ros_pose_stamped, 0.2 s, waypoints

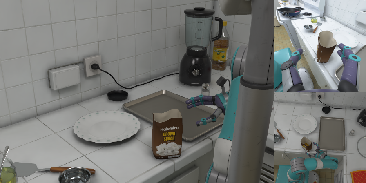R 272 -115 161, 55 77 -32, 83 -54 14, 89, tips 0 -52 122, 10 51 124, -10 51 124. Camera -284 603 608, 70 -60 -39, -66 -75 -1
pose: {position: {x: 0.2715, y: -0.1149, z: 0.1614}, orientation: {x: -0.694, y: -0.423, z: -0.537, w: 0.226}}
gripper: {position: 0.0887}
thumb: {thumb_x: 0.0000, thumb_y: -0.0520, thumb_z: 0.1221}
index: {index_x: 0.0097, index_y: 0.0511, index_z: 0.1235}
middle: {middle_x: -0.0097, middle_y: 0.0511, middle_z: 0.1235}

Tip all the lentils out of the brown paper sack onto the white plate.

pose: {position: {x: 0.2869, y: -0.1355, z: 0.1177}, orientation: {x: -0.698, y: -0.392, z: -0.536, w: 0.268}}
gripper: {position: 0.0892}
thumb: {thumb_x: 0.0000, thumb_y: -0.0525, thumb_z: 0.1219}
index: {index_x: 0.0097, index_y: 0.0519, index_z: 0.1227}
middle: {middle_x: -0.0097, middle_y: 0.0519, middle_z: 0.1227}
